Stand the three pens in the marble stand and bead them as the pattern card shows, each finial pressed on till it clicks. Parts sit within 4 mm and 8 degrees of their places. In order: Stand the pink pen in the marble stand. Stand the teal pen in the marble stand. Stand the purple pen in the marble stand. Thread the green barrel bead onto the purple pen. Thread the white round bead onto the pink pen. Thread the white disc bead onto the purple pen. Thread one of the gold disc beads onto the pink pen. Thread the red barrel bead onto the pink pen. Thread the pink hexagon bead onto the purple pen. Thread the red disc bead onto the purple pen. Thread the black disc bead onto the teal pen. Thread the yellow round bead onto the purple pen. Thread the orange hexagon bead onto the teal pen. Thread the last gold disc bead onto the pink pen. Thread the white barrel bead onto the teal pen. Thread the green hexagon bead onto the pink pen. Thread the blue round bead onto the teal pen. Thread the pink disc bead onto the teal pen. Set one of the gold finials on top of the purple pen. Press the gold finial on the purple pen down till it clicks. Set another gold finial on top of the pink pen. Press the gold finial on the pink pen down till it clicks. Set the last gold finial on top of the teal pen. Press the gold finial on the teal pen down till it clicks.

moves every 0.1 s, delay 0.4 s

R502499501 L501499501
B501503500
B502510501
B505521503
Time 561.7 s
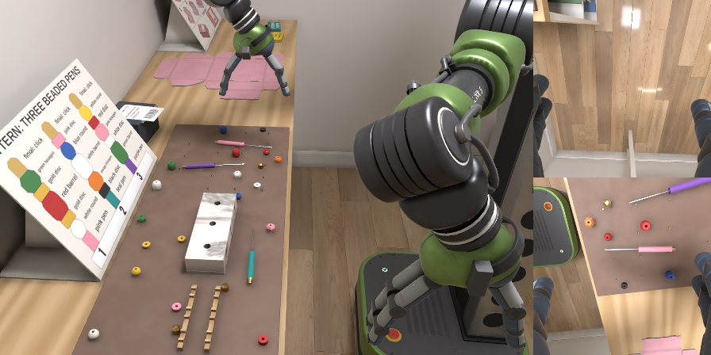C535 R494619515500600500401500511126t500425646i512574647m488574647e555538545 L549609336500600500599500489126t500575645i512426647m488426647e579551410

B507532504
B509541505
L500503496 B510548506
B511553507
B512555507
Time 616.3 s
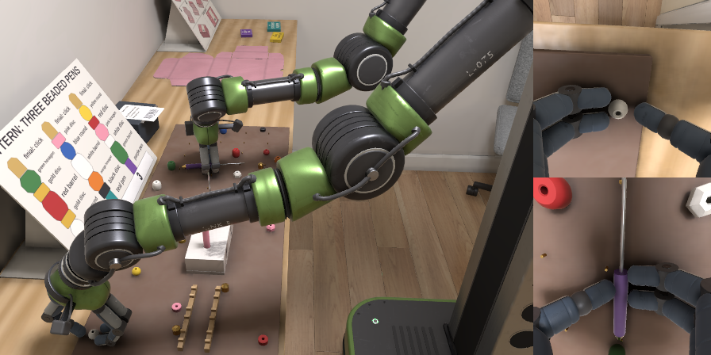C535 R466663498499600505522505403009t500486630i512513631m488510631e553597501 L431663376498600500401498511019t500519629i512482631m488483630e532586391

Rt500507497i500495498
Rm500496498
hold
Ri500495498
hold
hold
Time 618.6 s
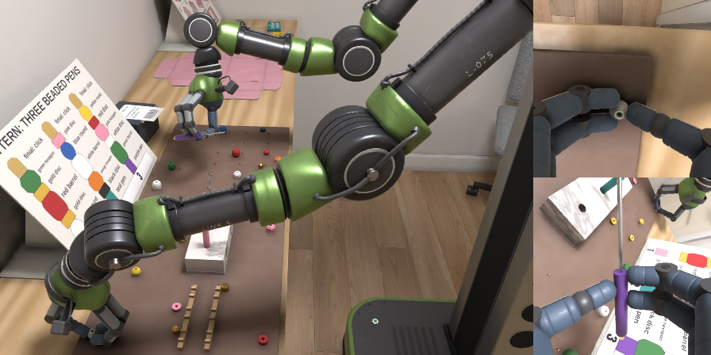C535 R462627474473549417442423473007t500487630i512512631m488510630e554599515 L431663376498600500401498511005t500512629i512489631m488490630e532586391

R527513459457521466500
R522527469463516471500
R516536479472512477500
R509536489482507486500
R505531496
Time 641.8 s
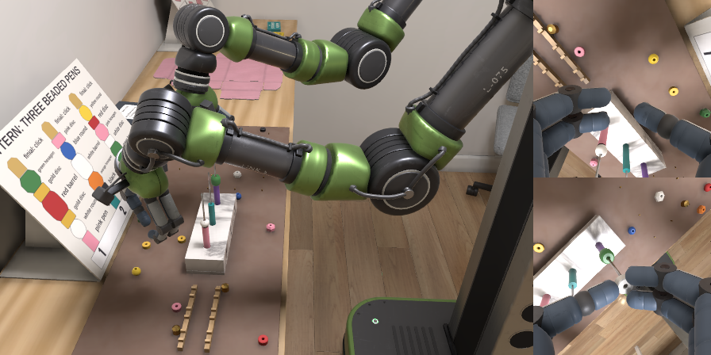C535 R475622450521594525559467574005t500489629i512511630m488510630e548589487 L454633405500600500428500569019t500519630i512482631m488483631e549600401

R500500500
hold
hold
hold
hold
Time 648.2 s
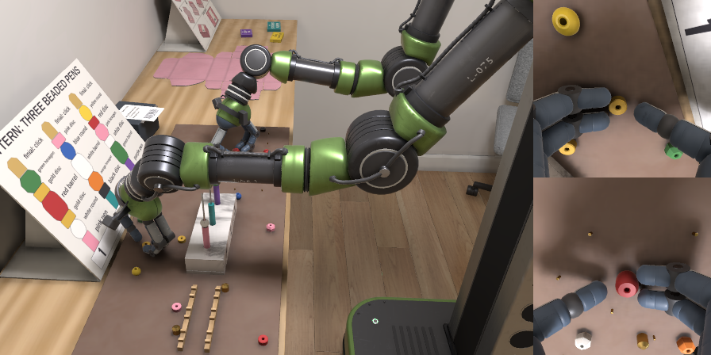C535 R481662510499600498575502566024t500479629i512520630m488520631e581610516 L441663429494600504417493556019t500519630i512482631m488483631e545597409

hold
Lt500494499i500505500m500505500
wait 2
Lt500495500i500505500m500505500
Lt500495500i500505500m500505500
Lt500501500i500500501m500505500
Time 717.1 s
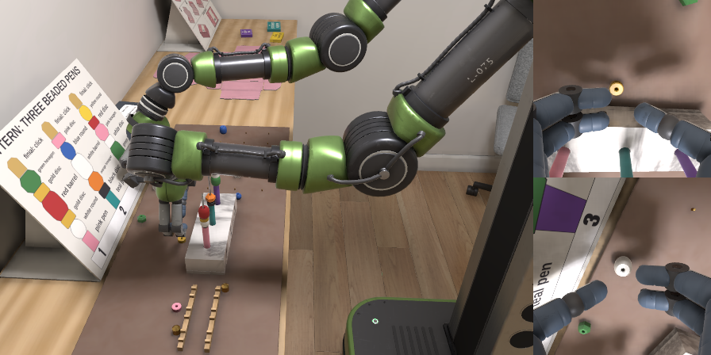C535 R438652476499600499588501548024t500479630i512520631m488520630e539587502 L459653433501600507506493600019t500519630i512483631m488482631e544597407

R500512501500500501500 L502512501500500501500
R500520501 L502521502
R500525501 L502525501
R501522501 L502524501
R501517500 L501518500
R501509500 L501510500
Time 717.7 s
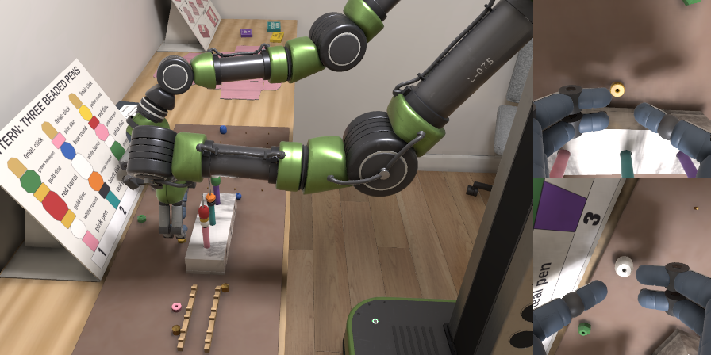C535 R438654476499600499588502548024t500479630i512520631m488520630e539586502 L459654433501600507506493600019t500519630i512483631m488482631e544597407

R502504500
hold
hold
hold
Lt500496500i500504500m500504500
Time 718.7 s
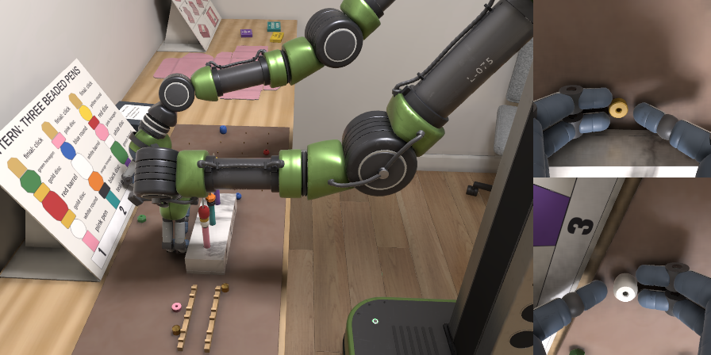C535 R438663476498600499588502548024t500479630i512520631m488520630e537584501 L459663433500600507506493600014t500516630i512485631m488485630e544596407

Lt500499499i500500499m500501499
Lt500498498i500501499
hold
Li500501499
hold
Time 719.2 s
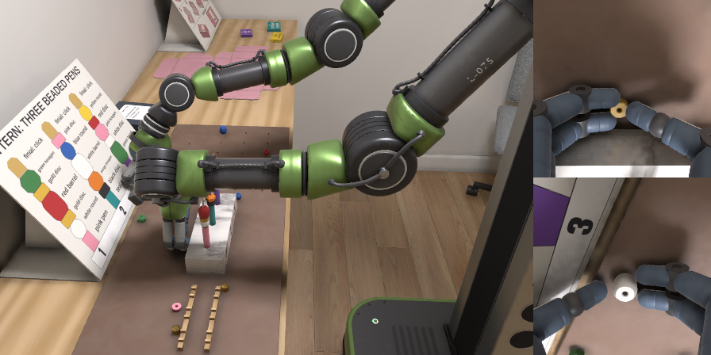C535 R438663476498600499588502548024t500479630i512520631m488520630e537584502 L459663433500600507506493600006t500512630i512490631m488488631e544596407

hold
Rt500506499i500495500m500495500 L501492501m500502499
L501484501
Ri500495500 L499470501
Rt500505500i500495500m500495500 L497457500
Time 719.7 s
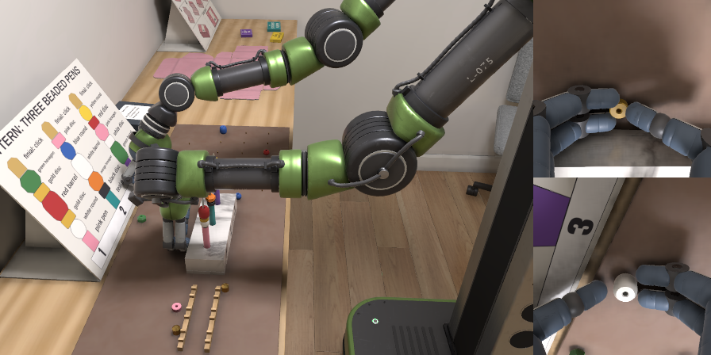C535 R438663476498600499588502548024t500479630i512520631m488520630e537584502 L459663433500600507506493600006t500512629i512489630m488488630e544596407

Rt500505500i500495500m500495500 L496442500499498499500
Rt500500501i500498500 L498431498498495498500
Rt500501499i500499499m500500499 L504425496497490498500
Rt500503497i500498498m500499498 L511423494496485498500
Rm500500499 L520425490496481499500
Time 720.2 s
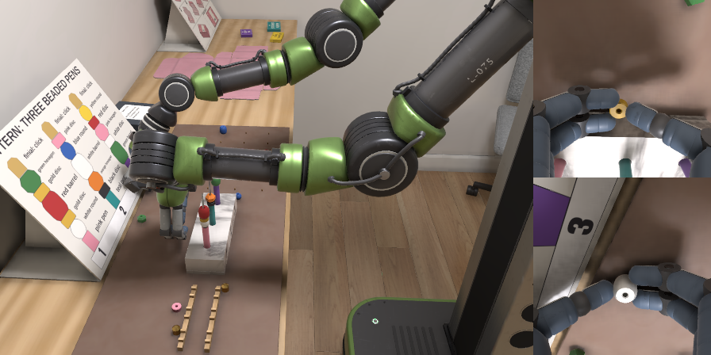C535 R438663476498600499588502548011t500486630i512513631m488514631e537584501 L458651433500600507506493600006t500512629i512489630m488488630e544596407

Ri500497499m500498500 L527430485496479499500
Rt500503499 L532443480496478500500
Rt500502500 L535459476497480500500
Rm500498499 L532480475498482500500
L527498476499486500500
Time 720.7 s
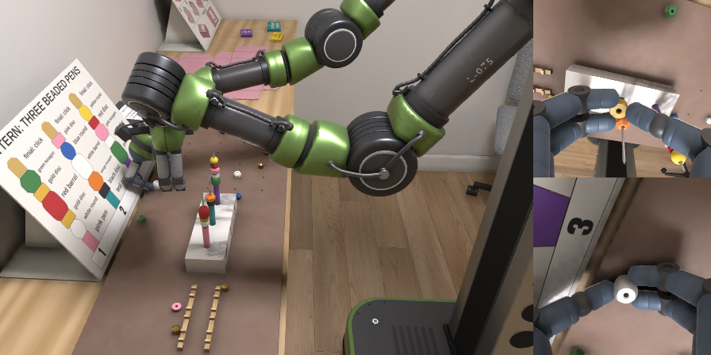C535 R438663476498600499588502548010t500487628i512513631m488514630e537584502 L462621430501600502486498599006t500512629i512489630m488488630e545597407

L518511483499490500500
L510516490500494500500
L505513496
hold
hold
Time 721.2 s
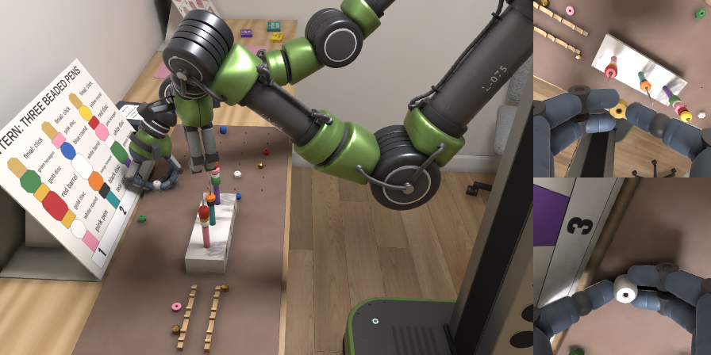C535 R438663476498600499588502548010t500486629i512513631m488514631e537584502 L474612421500600500463500593006t500512629i512489630m488488630e554602405

L501499501499500500500
hold
hold
L501499500
L500503500
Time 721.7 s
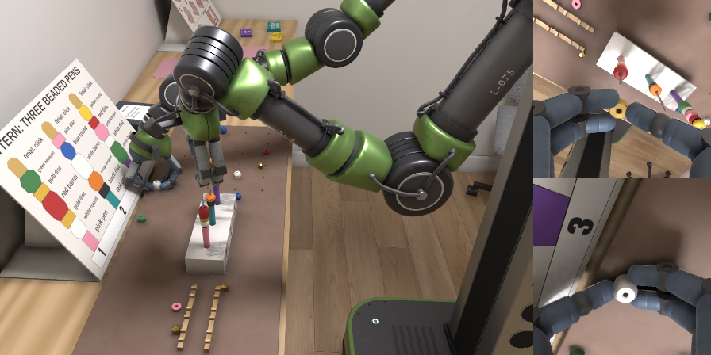C535 R438663476498600499588502548010t500486629i512513631m488514631e537584501 L475616420500600500460500592006t500512629i512489630m488488630e557604404

L497510499
L496517499
L496520499
L498519499
L499515499
L500511500
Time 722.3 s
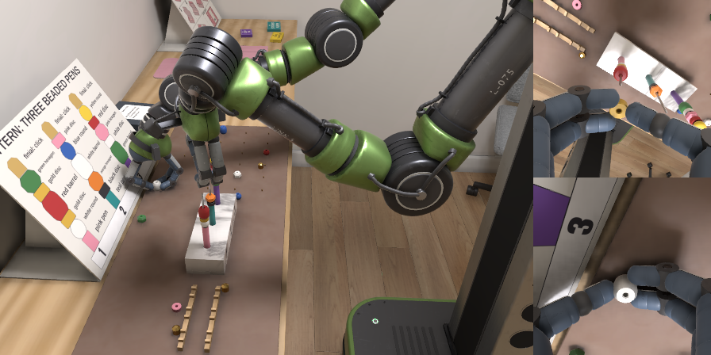C535 R438663476498600499588502548010t500486629i512513631m488514631e537584501 L474617420500600499460501592006t500512629i512489630m488488630e557604404

hold
hold
hold
hold
L502505500
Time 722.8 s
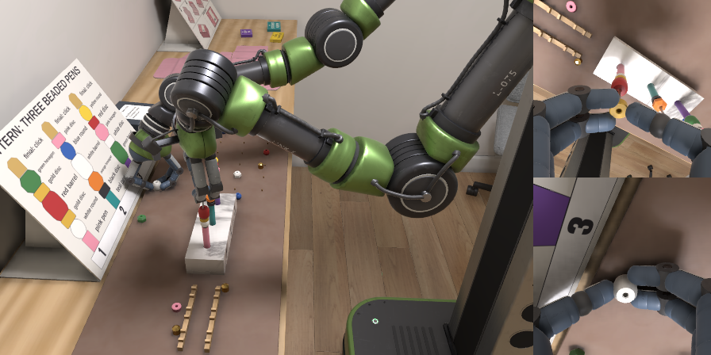C535 R438663476498600499588502548010t500486629i512513631m488514630e537584501 L473624419500600499460501592006t500512629i512489630m488488630e558605404

L502511500
L502516500
L501516500
L501511501
L501506501
hold
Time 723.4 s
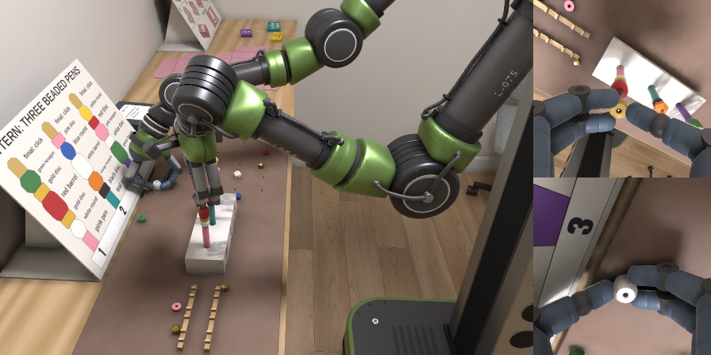C535 R438663476498600499588502548010t500486629i512513631m488514630e537584501 L473627419500600499460501592006t500512629i512489630m488488630e560605404

hold
hold
R501492501
R502483500 L501498500t500499500m500501500
R504469496 L501491500t500501500i500499500m500499500
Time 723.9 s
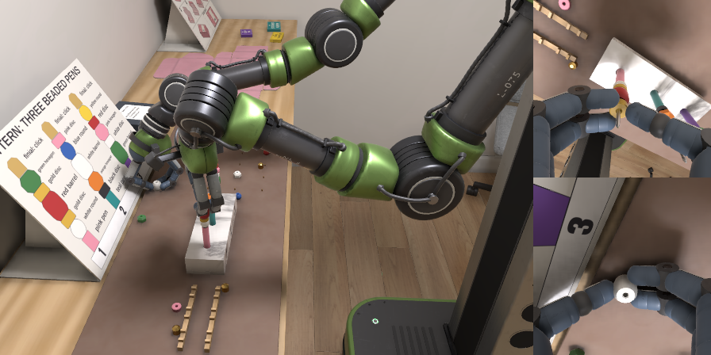C535 R438663476498600499588502548010t500486629i512513631m488514630e537584501 L473631419500600499460501592006t500512629i512489630m488488630e561606404

R509458490500499500500 L501483500t500502500i500498500m500498500
R516447479500497500500 L499474498t500504500i500496500m500496500
R524442469500494499500 L497471495t500505500i500495500m500495500
R529438461500491499500 L489474487500498500500t500505500
R532438459500489499500 L481484478501496500500i500497500m500498500
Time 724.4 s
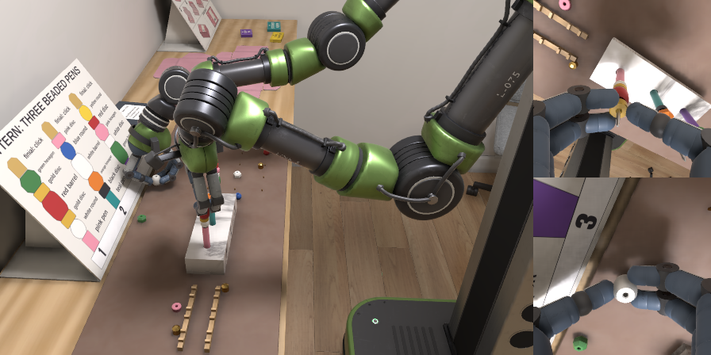C535 R439655475498600499588502548010t500486629i512513631m488514630e540587502 L473629419500600499460501592008t500513629i512488630m488487631e560605404

R534439457500488499500 L473503469501494500500
R536440456500488499500 L468520463501492500500
R538443454500489499500 L465531459500491501500
R541447453500490499500 L465534458500491501500
R544457452501491499500 L471525464
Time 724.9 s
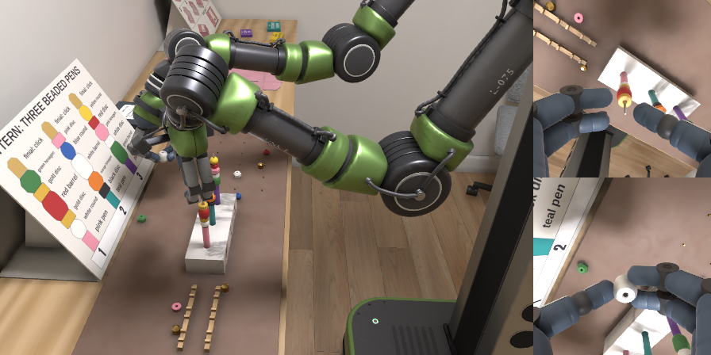C535 R450631460498600499581502558010t500486629i512513631m488514630e546591497 L468621413500600500457500590019t500518629i512483630m488483631e553602402

R546468452501492499500 L479515473500496501500
R542486458501493499500 L488505484
R535501467500495499500
R523513480500497499500
R513517490500498499500
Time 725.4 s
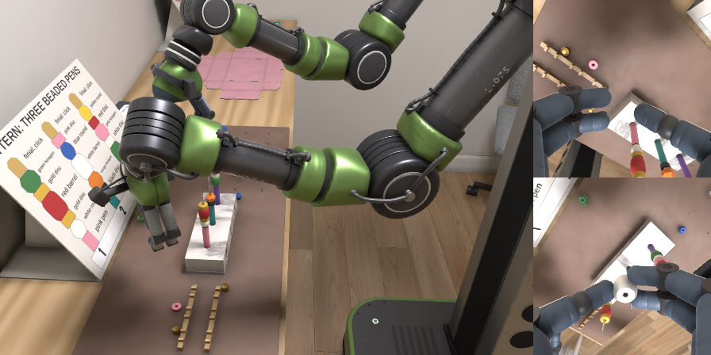C535 R466611441499600499573501569010t500486629i512513631m488514630e550592489 L455632397500600501448499586019t500519629i512483631m488483631e547598396

R506513496
hold
hold
R501500501
L501499501
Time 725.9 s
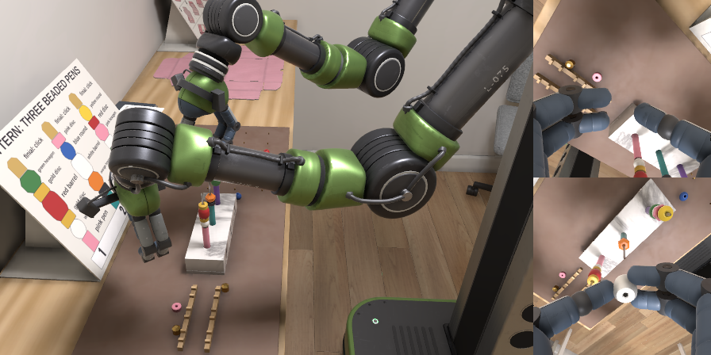C535 R475614432500600500569500572010t500486629i512513631m488514630e555594486 L453633395499600501447499585019t500519629i512483631m488483631e546597395

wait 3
R501499502 L501499502
hold
hold
R499506504
R497513506
R496519507
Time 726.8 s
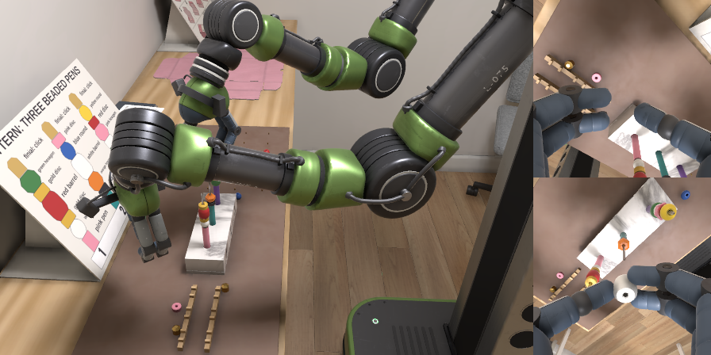C535 R475615432500600500569500573010t500486629i512513631m488514630e555594486 L453633396499600501447499585019t500519629i512483631m488483631e546597395

R497519505
R499517503
R501513501
R502508501
hold
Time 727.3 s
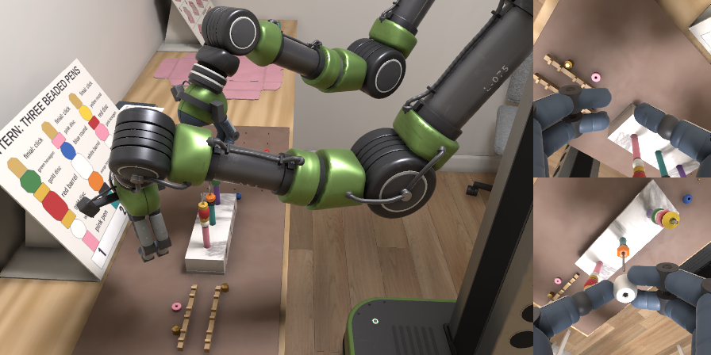C535 R474619434500600500569500572010t500486629i512513631m488514630e556595487 L453633396499600501447499585019t500519629i512483631m488483631e546597395

hold
hold
hold
R501510501
R501521501
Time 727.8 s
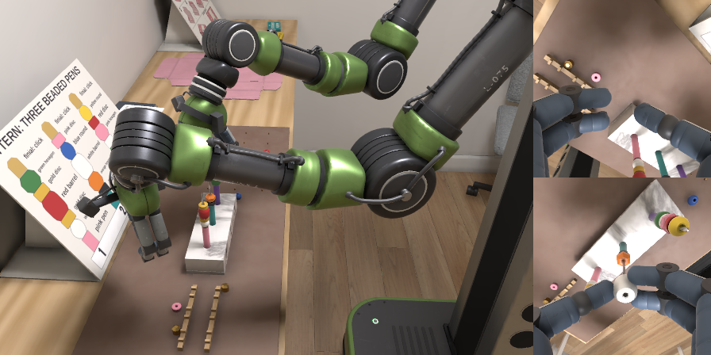C535 R474624434500600500569500573010t500486629i512513631m488514630e557596488 L453633396499600501447499585019t500519629i512483631m488483631e546597395

R501530500
R501530500
R501522500
R502512501
hold
hold
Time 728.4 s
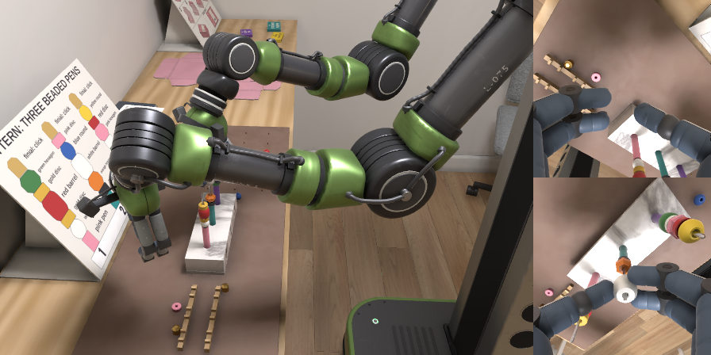C535 R474631434500600500569500572010t500486629i512513631m488514630e558597489 L453633396499600501447499585019t500519629i512483631m488483631e546597395

hold
Rt500502499i500498499 Lt500503500i500497500m500497500
Rt500501500i500499500m500499500
Rt500499500i500501500m500501500 Lt500502500m500498500
Rt500498500i500502500m500502500
Rt500496500i500504500m500504500 L501499501
Rt500495500i500505500m500505500
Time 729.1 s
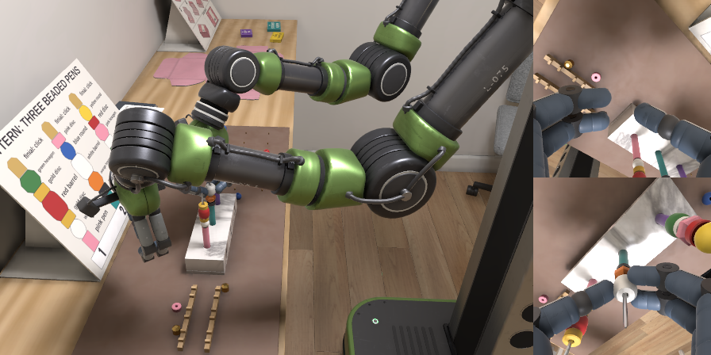C535 R474635434500600500569500573010t500486629i512513631m488514630e559598490 L453633396499600501447499585022t500520629i512482631m488481631e546597395

Rt500495500i500505500
Rm500503500
hold
hold
R501498501
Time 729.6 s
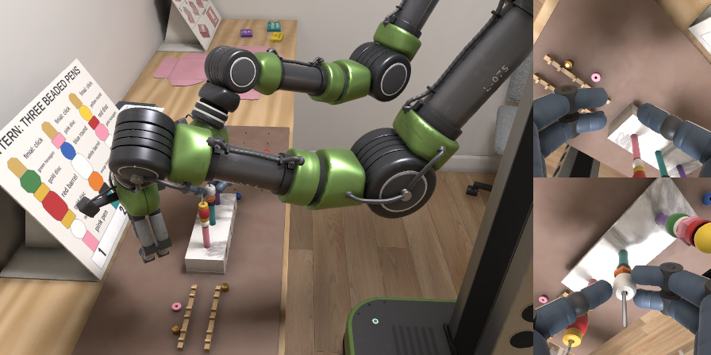C535 R474635434500600500569500573019t500481630i512517631m488518631e559598490 L453633396499600501447499585024t500521629i512480631m488480631e546597395

R501492501
R501483501 L501498501
R501470501 L501492501
R502461502501499500500 L501485502
R506461507503494499500 L498478508
R512467514505488497500 L494476518
R519481526507479495500 L487480535500499500500
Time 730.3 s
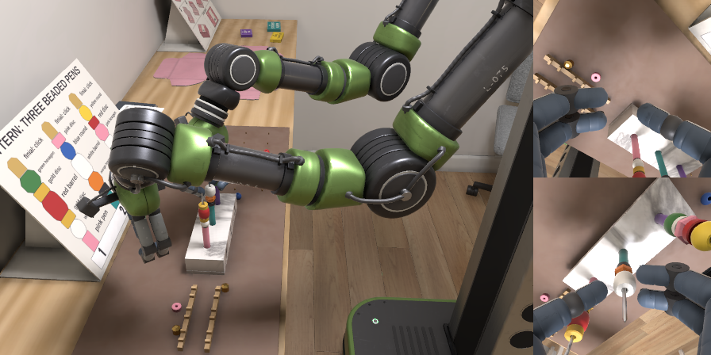C535 R474633434500600500569500573024t500479630i512520631m488520631e559598489 L453633396499600501447499585024t500521629i512480631m488480631e546597395

R524495538508471494500 L480488551500498499500
R526515548507461493500 L477500563500495499500
R524531554504452494500 L475510569500493499500
R519547554499447495500 L477521570500491499500
R513556550493447497500 L478528569501490500500
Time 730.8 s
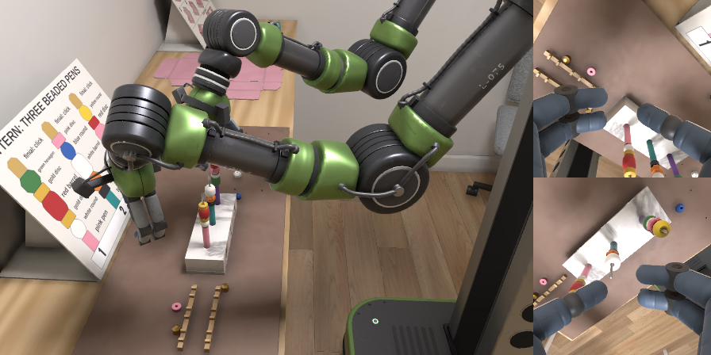C535 R477620437502600504560496580024t500479630i512520631m488520631e557596489 L451626400499600501447499585024t500521629i512480631m488480631e543595397

R507561541488452499500 L482536567500490501500
R502561532486460501500 L486541563500491502500
R501551520489473501500 L490545554500492502500
R500537510 L494545542500494503500
R501520503 L497540526
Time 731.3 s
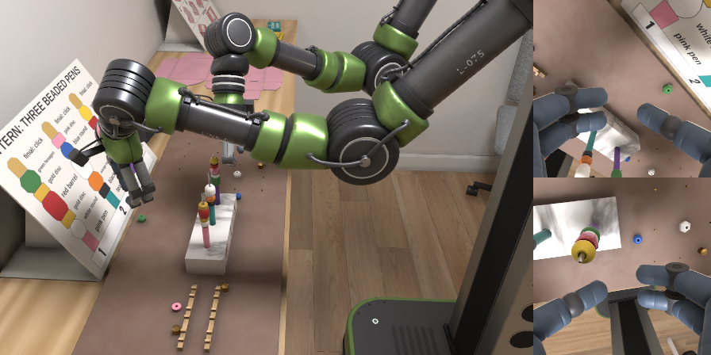C535 R485632458503599511500489599024t500479630i512520631m488520631e561601499 L441630427502600501439500580024t500521629i512480631m488480631e535590408

R501509500 L500531512500498502500
L501518503
hold
L501502500
hold
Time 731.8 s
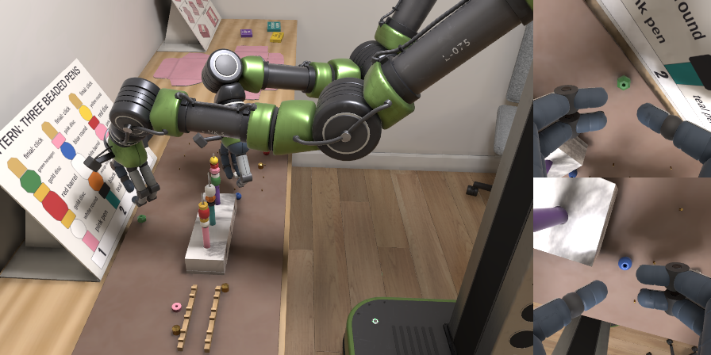C535 R485652466501600498464502593024t500479630i512520631m488520631e562603505 L436648447500600500432500573024t500521629i512480631m488480631e533587417

L501500500
hold
hold
hold
R501499499 L502499499
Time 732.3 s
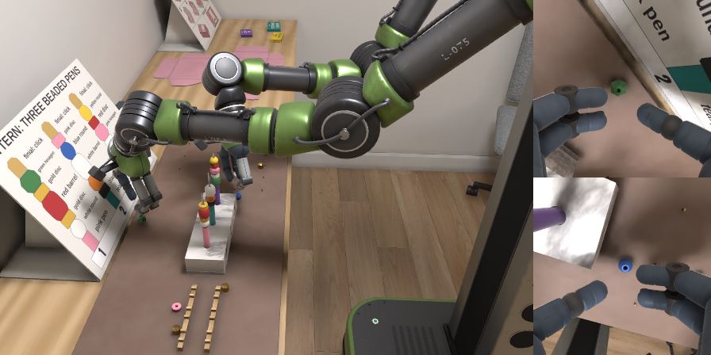C535 R485653466501600498464502593024t500479630i512520631m488520631e562603505 L435653448499600501431499572024t500521629i512480631m488480631e532587418

hold
L502499499
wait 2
R501506500t500502499i500498499m500499499 L501505500
R500513500t500503498i500497498m500498499 L501512500501500501500
R500521501t500501499i500499499m500499499 L501520500
R500525501t500502499i500498499m500498499 L501525500
R501523501 L501523500
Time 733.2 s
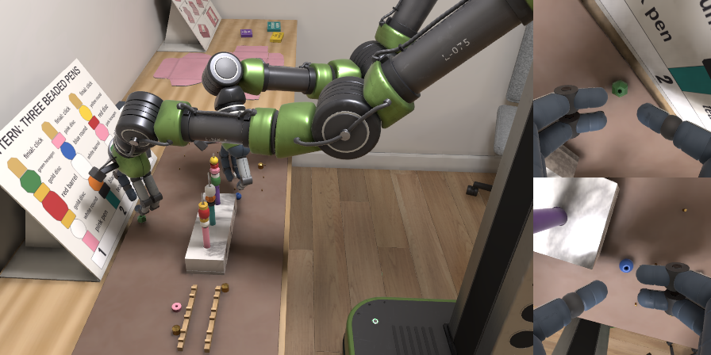C535 R485652466501600498464502593024t500479630i512520631m488520631e562603505 L436653448499600501431499572024t500521629i512480631m488480631e533587418

R501518500m500499500 L501517500
R501510500t500501500i500499500m500499500 L501509500
Rt500499501i500500501m500501501
Rt500501500i500499500m500499500
Rt500499501i500501501m500500501 L502499500
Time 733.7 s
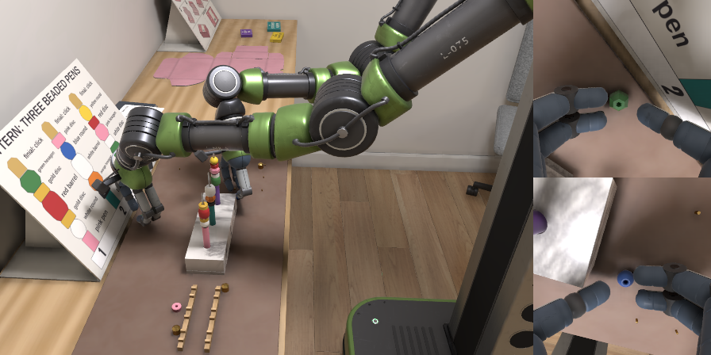C535 R485661466501600498464502593019t500482628i512517630m488518629e562603505 L435661448499600501431498572024t500521629i512480631m488480631e531585418

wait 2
Lt500495500i500505500m500505500
hold
Lt500495500i500505500m500505500
Lt500495500i500505500m500505500
Lt500495500i500505500m500505500
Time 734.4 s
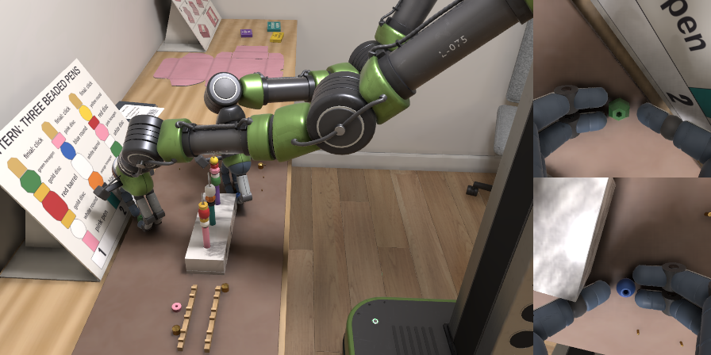C535 R485663466501600498464502593019t500482629i512517631m488518631e562603505 L435663448498600502431498572024t500521629i512480631m488480631e531585418

Lt500495500i500505500m500505500
Lt500501500i500500499m500505500
Li500499499m500506499
Lt500501499m500506499
Lm500506499
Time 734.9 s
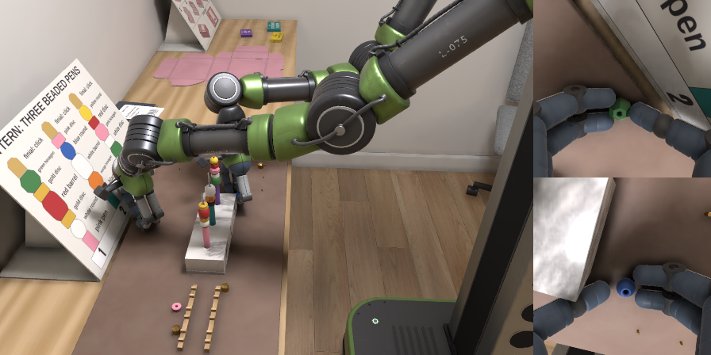C535 R485663466501600498464502593019t500481629i512517631m488518631e562603505 L435663448498600502431498572011t500514630i512486631m488487631e531585418

Lt500497498i500502499m500500499
Lt500495498i500503499m500500499
hold
Lt500497499
Lt500498499
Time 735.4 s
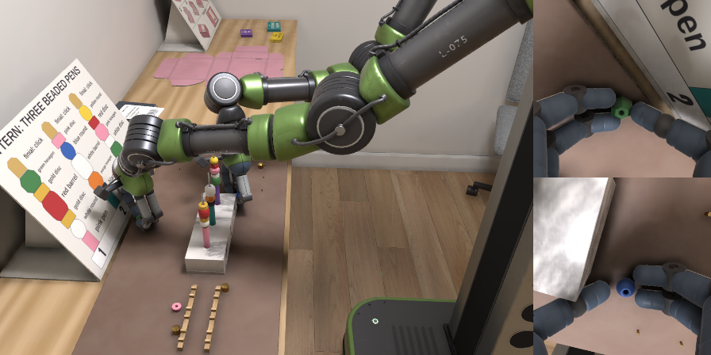C535 R485663466501600498464502593019t500481629i512517631m488518631e562603505 L435663448498600502431498572010t500516630i512486630m488493631e531585418

hold
hold
Rt500504500i500495500m500495500 L501491500
L502481500
Rt500505500i500495500m500495500 L506464496501501499500
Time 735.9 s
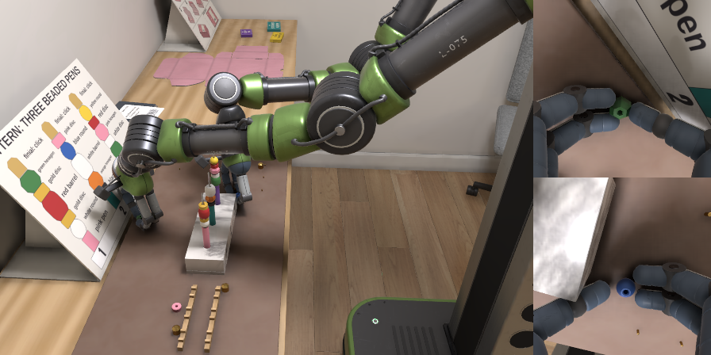C535 R485663466501600498464502593019t500481629i512517631m488518631e562603505 L435663448498600501431498572009t500514629i512486630m488491631e531585418

Rt500505500i500495500m500495500 L511450492502503499500
Rt500504500i500495500m500495500 L521438483503506499500
Ri500495500m500495500 L529430477504509499500
Rt500501499i500499499m500499499 L536427472503511498500
Rt500503498i500499498m500499498 L540427470502513498500i500504498m500502499
L544431468500514499500
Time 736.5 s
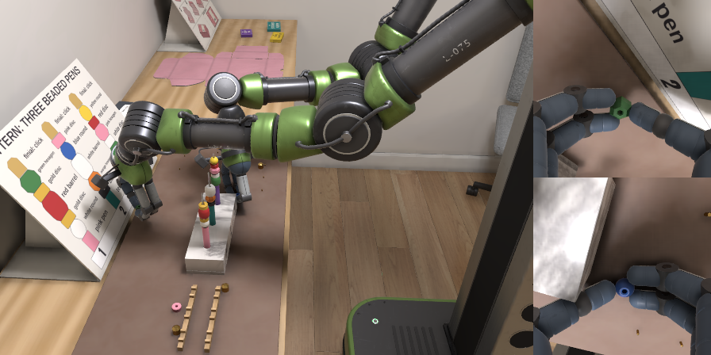C535 R485663466501600498464502593007t500487629i512512631m488512631e562603505 L437652447499600503432497574009t500514629i512486630m488491631e536590416

Rt500504498i500498499m500498499 L548435466499514499500
L553445464497514500500
L556457462496513500500
L553478465495511500500
L545496470496508499500
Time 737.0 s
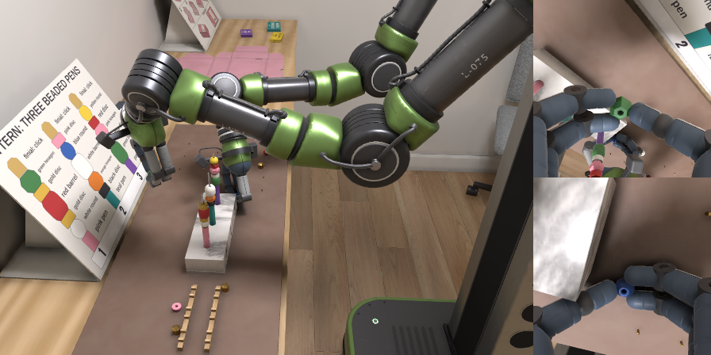C535 R485663466501600498464502593006t500488629i512511630m488511630e562603505 L450626437500600506443495582009t500514629i512486630m488491631e543596410

L530511480
L517517489
L508515496499501499500i500503499m500501499
Lt500498500
hold
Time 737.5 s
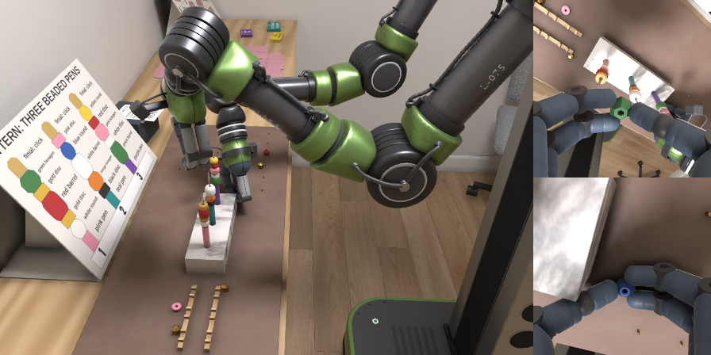C535 R485663466501600498464502593005t500488629i512511631m488511631e562603505 L471610423499600502458498591008t500514629i512487630m488492631e552601405

hold
Lt500498499
hold
L499503499
L497509498
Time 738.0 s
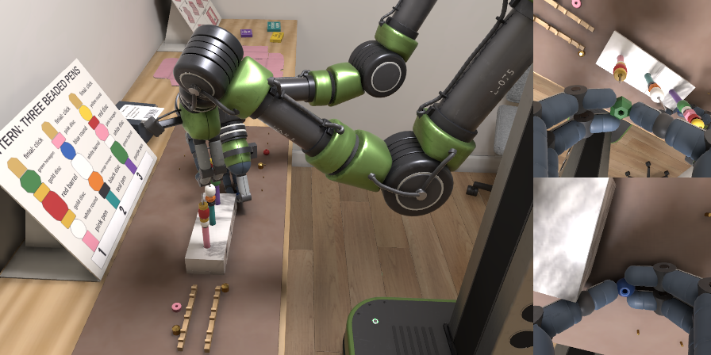C535 R485663466501600498464502593005t500488629i512511631m488511631e562603505 L475616420500600500460500591009t500515630i512487630m488491631e556604404

L496515497
L497519497
L498518498
L500515499
L501510500
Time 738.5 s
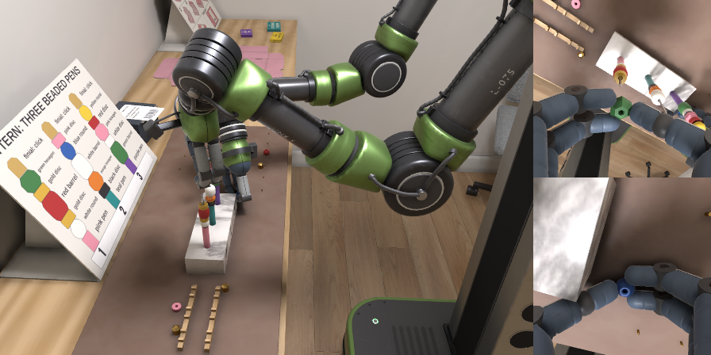C535 R485663466501600498464502593005t500488629i512511631m488511631e562603505 L474618419500600500460500591009t500515630i512487630m488492631e557604404

hold
L501502501
Lm500500501
hold
hold
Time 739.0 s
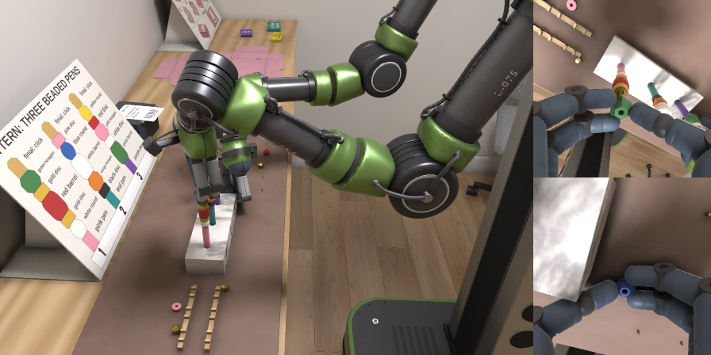C535 R485663466501600498464502593005t500488629i512511631m488511631e562603505 L473624419500600500460500591009t500515630i512487630m488492631e559605404

L501499500
hold
L501501500
L501505500
L501509500
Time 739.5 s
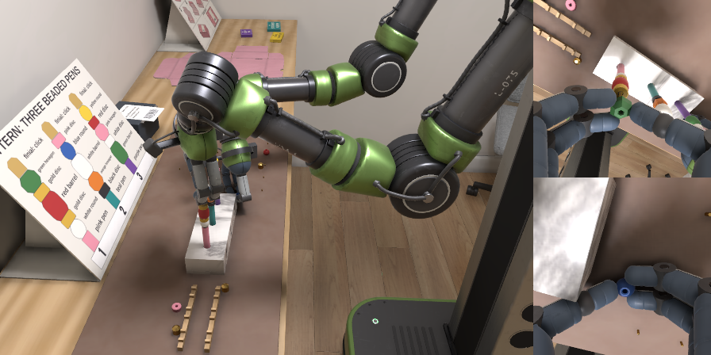C535 R485663466501600498464502593005t500488629i512511631m488511631e562603505 L473624419500600500460500591009t500515630i512487630m488491632e559605404

L501511500
L501509500
Lm500501499
hold
hold
hold
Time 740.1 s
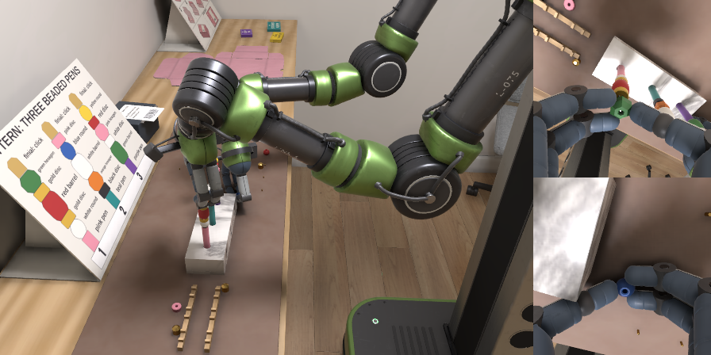C535 R485663466501600498464502593005t500488629i512511631m488511631e562603505 L473627419500600500460500591009t500515630i512487630m488491632e560605404

R501492500 Lt500499499i500501499
R501483500 L501498501t500499500i500501500
R501467497501501500500 L501492501t500502500i500498500m500498500
R502453492502504500500 L501485500t500503500i500497500m500497500
R501439484507513500500 L501478494t500504500i500496500m500495500
